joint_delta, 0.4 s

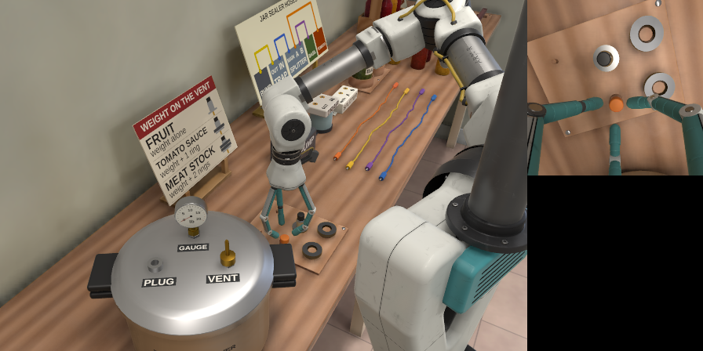R joints 111 38 -126 110 -84 63 93, 445 -123 58, 0 0 -100, -89 45 0, 36, tips 0 -25 199, 21 12 199, -21 12 199. Torso joints 341. Camera -148 408 822, 62 -49 -61, -62 -78 0

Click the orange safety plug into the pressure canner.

R453503517491462498510499t500501500i501499500m500500500
